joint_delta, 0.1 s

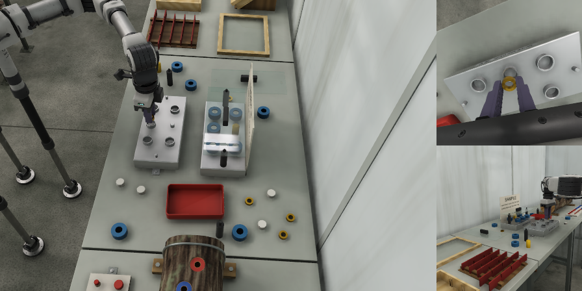R joints -63 93 88 107 87 91 126, 714 82 91, -1 1 -100, -17 98 1, 23. Torso joints 628. Base. Camera 1146 -624 968, -18 60 -78, 94 33 4

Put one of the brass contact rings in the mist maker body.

R499499502502502499499496
